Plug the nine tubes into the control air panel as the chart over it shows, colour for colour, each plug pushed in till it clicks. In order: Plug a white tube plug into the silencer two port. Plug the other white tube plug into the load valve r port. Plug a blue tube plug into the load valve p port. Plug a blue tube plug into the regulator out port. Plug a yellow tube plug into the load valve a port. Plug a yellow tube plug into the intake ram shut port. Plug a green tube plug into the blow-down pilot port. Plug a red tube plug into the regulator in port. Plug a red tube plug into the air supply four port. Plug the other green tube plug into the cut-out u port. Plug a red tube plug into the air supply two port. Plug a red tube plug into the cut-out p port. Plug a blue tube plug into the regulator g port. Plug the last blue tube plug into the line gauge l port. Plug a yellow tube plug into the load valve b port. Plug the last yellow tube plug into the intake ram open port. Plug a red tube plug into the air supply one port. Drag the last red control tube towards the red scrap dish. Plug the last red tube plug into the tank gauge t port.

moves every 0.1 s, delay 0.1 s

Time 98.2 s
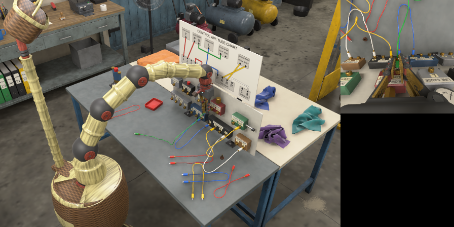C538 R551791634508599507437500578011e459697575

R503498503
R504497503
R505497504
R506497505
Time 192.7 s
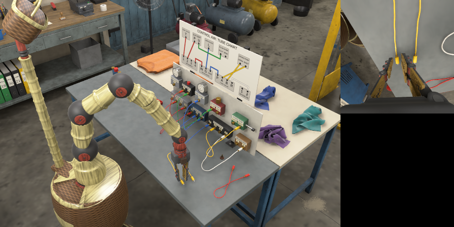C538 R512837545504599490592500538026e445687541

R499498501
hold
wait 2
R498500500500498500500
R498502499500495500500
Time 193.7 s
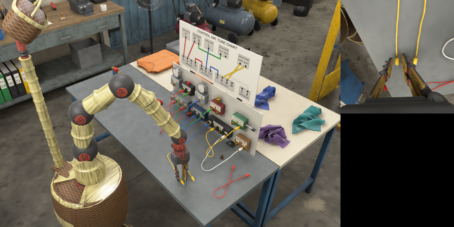C538 R511839545505599491589500545026e446687541

R499504500
R499505500
R499504500
R499504500
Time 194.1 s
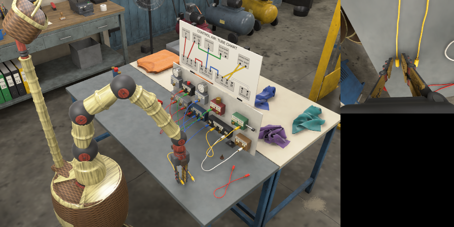C538 R512842545505599491589500545026e447689542

R499498500
hold
hold
hold
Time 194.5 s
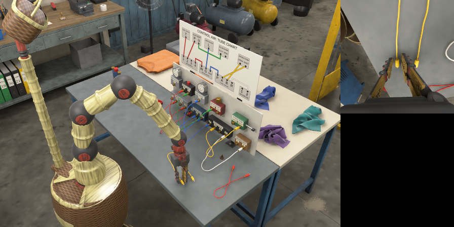C538 R512842545505599491589500545026e447689542

hold
hold
R498499500500500500474
hold
R499500499
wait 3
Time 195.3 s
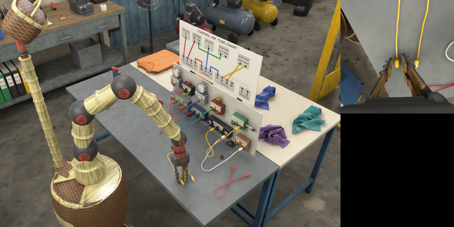C538 R512842545505599491589500545020e448689541

R498499500
hold
hold
hold
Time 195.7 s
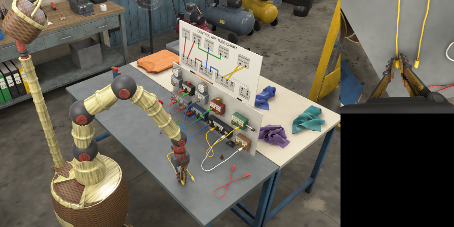C538 R512843545505599491589500545011e448689542

R500488502500498500500
R502476505500495500500
R509461517500487499500
R514454528500478500500
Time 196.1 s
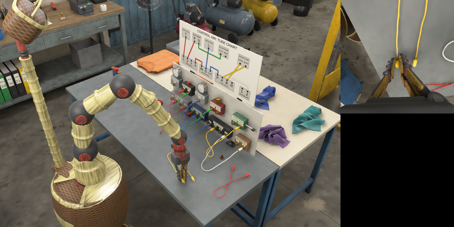C538 R512837546505599491587500549011e443685542

R522450538500470500500
R525452543500466501500
R527454546500463501500
R528457548501462500500
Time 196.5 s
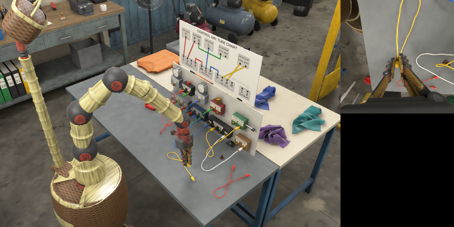C538 R521817562509599493558501581011e439680546

R529464549501461500500
R530472550501460500500
R531483551500460500500
R532492551501460500500
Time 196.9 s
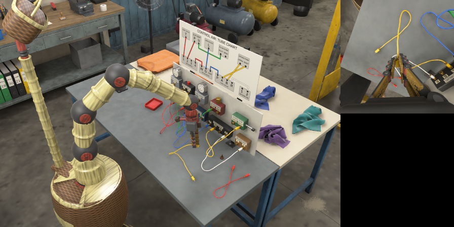C538 R534804582510599499506501600011e444682553

R533502550501460500500
R533511548501461499500
R532526543501467499500
R530538536501475499500
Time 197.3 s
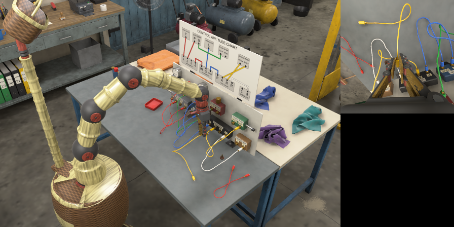C538 R548807603508600504453500588011e458693562

R527539529501485499500
R525531524501492498500
R518519517
R512510510
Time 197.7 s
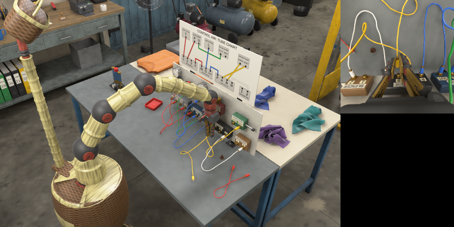C538 R559822614507600506436500577011e469706570

R506503504
hold
hold
hold
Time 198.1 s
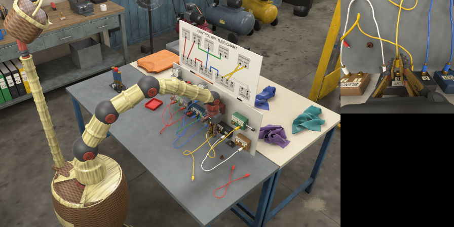C538 R562824616508599506436500577011e471708570

hold
hold
R499498501
R501498502
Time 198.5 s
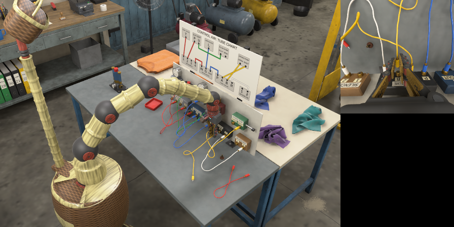C538 R562824616508599506437500577011e471708570

R502498504
R503499504
R503498504
R503498504
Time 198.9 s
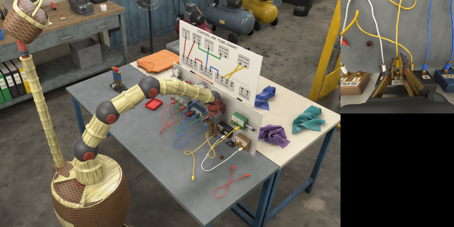C538 R563824618508599506437500577011e472710571

R504497504
R504498504
R504497504
R504497504
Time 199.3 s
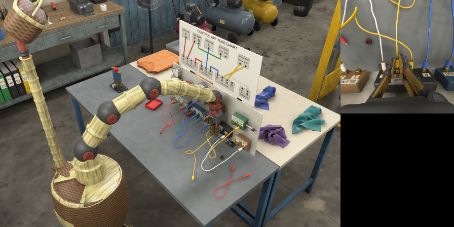C538 R565824619508600506436500577011e473712572

R506497505
R507497506
R507497506
hold
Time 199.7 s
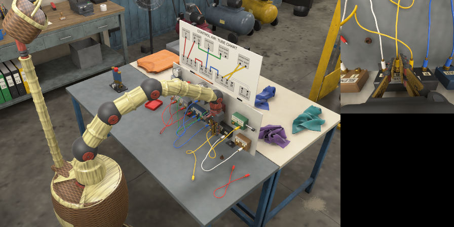C538 R566824620507600506436500577011e475714573

hold
R501497501
R499497499
R498497499
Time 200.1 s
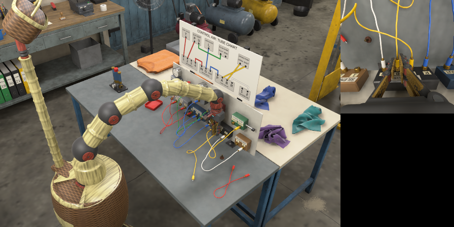C538 R566824620507600506436500577011e474713573

hold
hold
R498497499500500500515
hold
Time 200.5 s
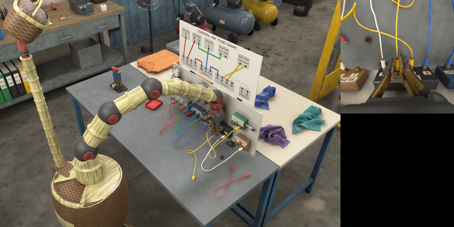C538 R566824620508600506436500577011e474712573

hold
hold
hold
R499499500
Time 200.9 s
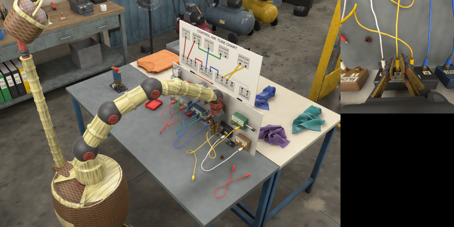C538 R566823620508599506436500577025e474712573

hold
hold
R495494497
R488488492
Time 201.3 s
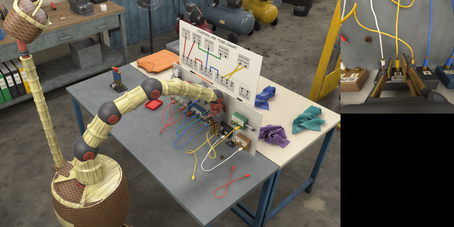C538 R566823620508600506436500577026e473712572

R477482482
R464479471
R454482461500503500500
R450487456500508500500
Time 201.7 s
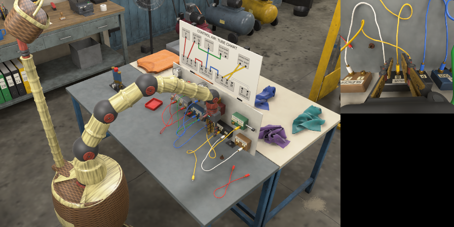C538 R553817609509599507437500578026e462698565

R456494456500518501500
R468499460500529501500
R480502465500537501500
R488503471499540501500
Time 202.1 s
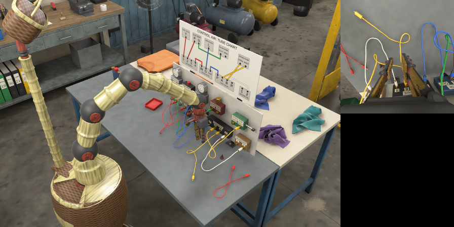C538 R540816594511599505463500593026e451688557

R492503473499540501500
R492503474499540501500
R491502474500539500500
R491502474500539500500
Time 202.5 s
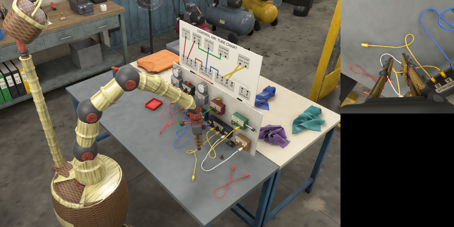C538 R536818583510599498519500598026e449687554

R492502474500539500500
R492503474500540500500
R492502475499540500500
R492502474499540500500
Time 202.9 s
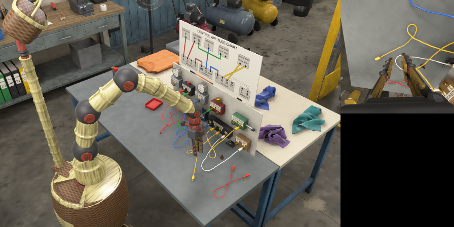C538 R534820572508599493568499573026e449686551

R492502475500539500500
R491503474500539500500
R491506474500539500500
R492512475500539500500
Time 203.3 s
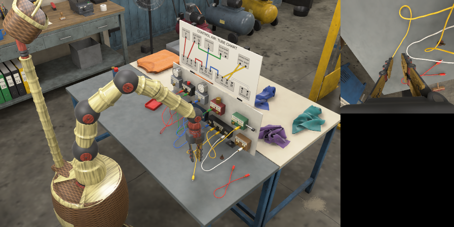C538 R530822560502599490598500518026e450687547

R493522479500533500500
R495532486499522500500
R496533493499512500500
R498525498
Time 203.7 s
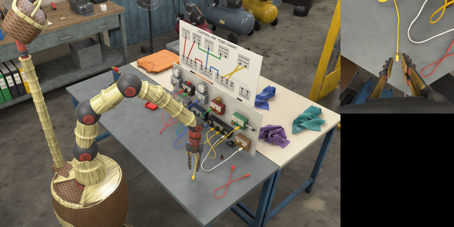C538 R529832554498599490599501485026e456692546

R499512499
hold
R498499500
hold
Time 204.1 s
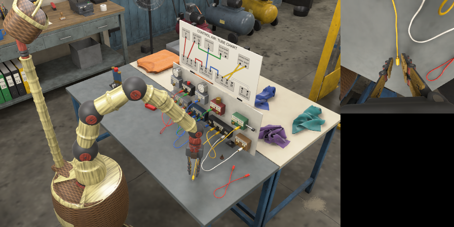C538 R529837554498599490598500483026e458694546

hold
R499499499
R499501498
R499503497500501500500
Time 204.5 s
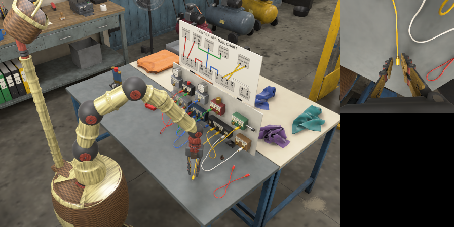C538 R528838554498599490598500483026e458694546

R500504497
R500504499
R499504500
R499504500
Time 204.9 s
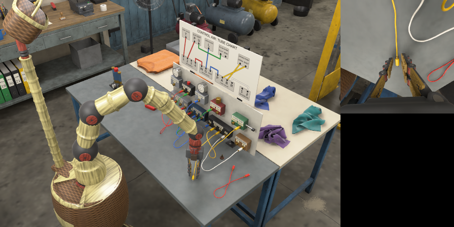C538 R529841553498599489598500482026e459696546

R499504500
R499504500
R499503500
R499498500
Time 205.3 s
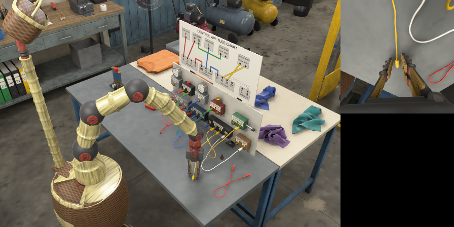C538 R529842553498599490598500482026e460697546

R498498500
hold
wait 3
R498499499500500500474
hold
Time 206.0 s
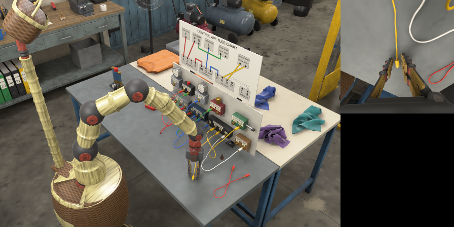C538 R529842553498599490598500482026e460696546

hold
R499500500
hold
R498499500500500500500
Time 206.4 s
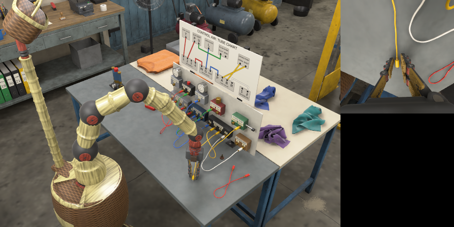C538 R529842553498599490598500482015e460697546

hold
hold
hold
R500487500
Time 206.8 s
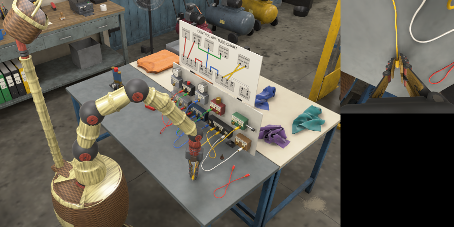C538 R529843553498599490598500482011e460697546

R500475498500497500500
R504463492500487500500
R507460484500475500500
R512466479500466500500
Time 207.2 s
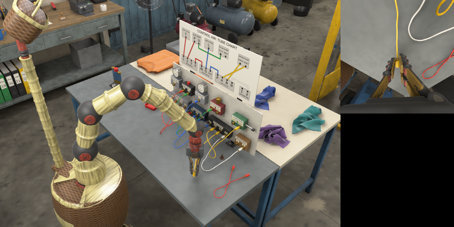C538 R530830550500599490600500500011e454690544

R514474479500462500500
R516477487499461500500
R519473497499461500500
R522467511499460500500
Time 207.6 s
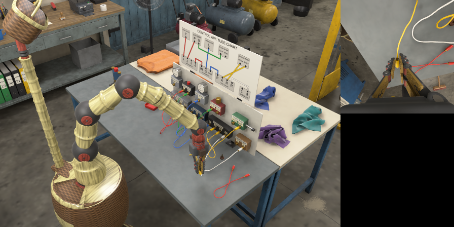C538 R538820545506599491586500552011e451686540

R523462523499460500500
R526457534500462500500
R526456541500463500500
R526457545500463500500
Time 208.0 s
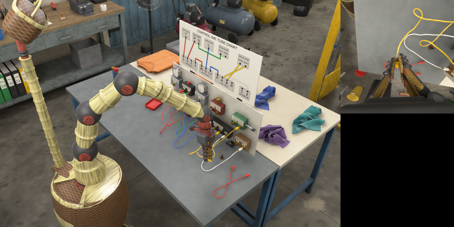C538 R548804557509599495546500589011e451684544

R525459545500462500500
R522464542501461500500
R519470538501461500500
R515477533501460500500
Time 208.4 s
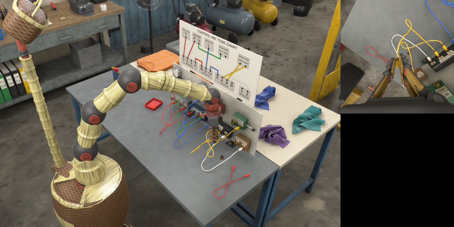C538 R558790575510599500492500600011e455686549

R513484530500461500500
R518493532500463499500
R524501536501467499500
R528508535501478500500
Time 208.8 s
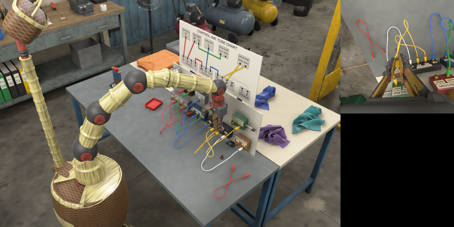C538 R566786588509599505443500582011e463692554

R528512529500490500500
R521510520
R513506512
R504500504
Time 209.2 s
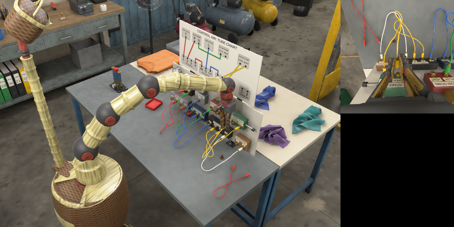C538 R576791598508600506436500577011e472702560

R500498501501501499500
hold
hold
hold
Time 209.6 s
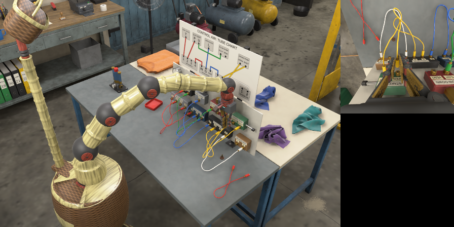C538 R576791598508599507437500577011e473702560

hold
hold
R500497501
R502497503
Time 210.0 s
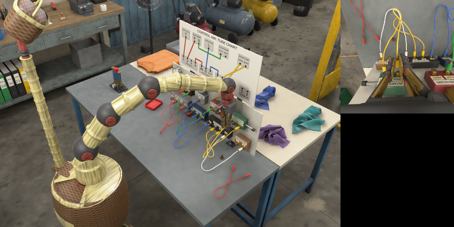C538 R577791598508599507437500577011e473702560

R504498504
R504498504
R503498504
R502498504
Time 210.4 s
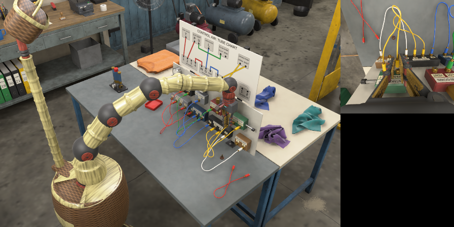C538 R579791600508599507436500577011e475705561

R502497504
R504497503
R505497504
R506497505
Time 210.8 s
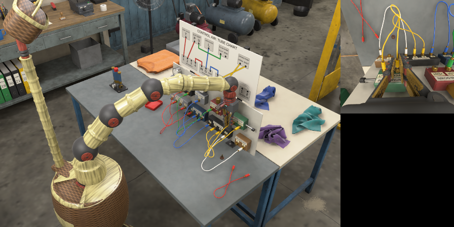C538 R580791601507600506436500577011e477707562

R506497506
R506497505
hold
hold
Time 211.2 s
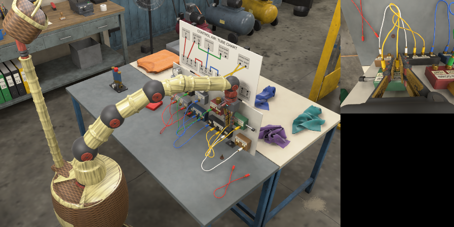C538 R581791602506600506436500577011e478709563

R500497501
R498497499
hold
R498497499
hold
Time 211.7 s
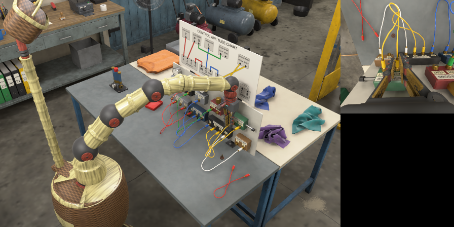C538 R581791602508599506436500577011e477707562

hold
R498497499500500499515
hold
hold
